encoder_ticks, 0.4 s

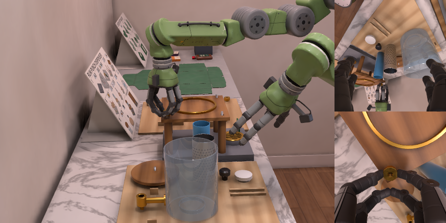R joints -12 61 20 15 40 -118 -88, 696 -62 177, 0 0 -100, -77 63 0, 19, tips 19 -17 145, 18 18 145, -18 5 141, -18 -5 141. L joints 29 -20 93 46 94 -143 -102, 512 274 242, 33 -47 -82, 82 57 0, 126, tips 18 74 146, 18 -74 147, -18 -74 147, -18 74 146. Torso joints 818. Base. Camera 904 1312 697, -15 -93 -35, -98 17 -4
1906,2746,2272,2223,2501,701,1043,19,19,-17,145,18,18,145,-18,5,141,-18,-5,141,2379,1818,3109,2575,3115,420,888,126,18,74,146,18,-74,147,-18,-74,147,-18,74,146,818,0,0,2048

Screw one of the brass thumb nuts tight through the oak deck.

1924,2802,2260,2127,2463,776,1575,4,19,4,135,18,-12,131,-18,-11,133,-18,10,133,2379,1820,3112,2571,3117,418,892,126,18,73,147,18,-74,147,-18,-74,147,-18,74,146,816,0,0,2048
